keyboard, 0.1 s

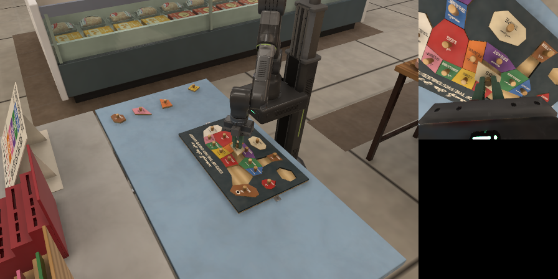R 105 876 1022, 0 100 1, 92 0 -39, 13. Base. Camera 945, -1 64 77, 100 1 0

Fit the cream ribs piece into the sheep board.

> d1 f7 s1 x13
